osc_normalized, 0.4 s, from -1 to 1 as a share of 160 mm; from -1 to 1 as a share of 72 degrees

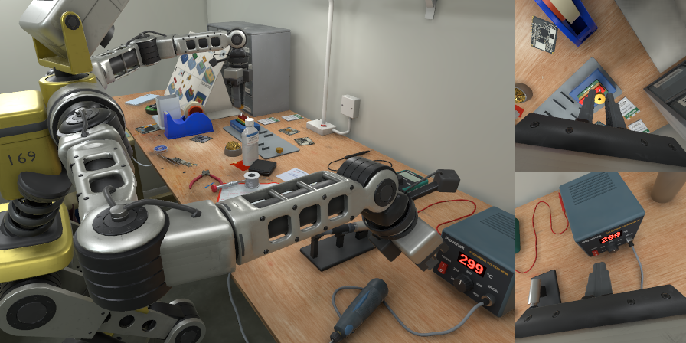R 455 -562 69, 63 -11 -77, -17 -99 0, 0. L 552 276 90, 0 0 -100, 81 58 0, 19. Base. Camera 9 -834 460, 43 78 -46, 87 -49 -2

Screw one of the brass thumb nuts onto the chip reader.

[0.000, 0.000, 0.000, 0.000, 0.000, 0.000, 1.00, 0.001, 0.002, -0.061, 0.000, 0.000, 0.000, 0.72, 0.000, 0.000, 0.000]
